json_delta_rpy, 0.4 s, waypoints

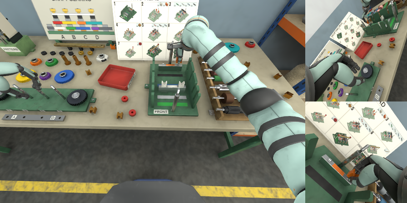R 702 -126 79, -1 0 -100, 100 -2 -1, 10, tips 13 27 104, 18 49 105, 3 50 105. L 416 346 189, 1 0 -100, -91 42 -1, 22, tips 13 -22 105, 17 -56 105, 3 -56 105. Base. Head 0 42. Camera 198 1 458, 56 0 -83, 0 -100 0

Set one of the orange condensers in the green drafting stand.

{"right": {"position": {"x": -0.1, "y": 1.2, "z": -7.8}, "rotation": {"roll": 0.9, "pitch": -1.5, "yaw": 2.0}, "grip": 0.00, "thumb": {"thumb_x": 2.0, "thumb_y": 10.0, "thumb_z": -3.0}, "index": {"index_x": -0.4, "index_y": -6.6, "index_z": -3.1}, "middle": {"middle_x": 0.0, "middle_y": -3.4, "middle_z": -1.4}}, "left": {"position": {"x": 0.1, "y": 0.0, "z": 0.0}, "thumb": {"thumb_x": -0.3, "thumb_y": -0.5, "thumb_z": 0.0}, "middle": {"middle_x": 0.0, "middle_y": 0.3, "middle_z": 0.0}}, "head": {"pan": -0.1, "tilt": -0.1}}
